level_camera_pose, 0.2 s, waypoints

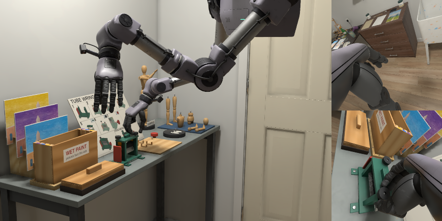R -135 474 1891, 1 100 1, -89 2 -46, 28, tips 15 25 124, 22 68 125, 5 68 125, -12 42 60, -27 39 54. L -189 228 1224, -12 99 -2, -15 0 99, 96, tips 15 12 123, 26 -105 124, 5 -106 125, -16 -106 122, -40 -102 103. Base. Camera 601, 0 20 98, 100 0 0
R466619723501600501411502454028t500500500i500500500m500500500r500500500l500500500 L453557556488599498485500599096t500500500i500500500m500500500r500500500l500500500 B500500500

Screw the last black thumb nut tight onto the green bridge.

R466618723500600500440500420028i500501500r500499504l500499502
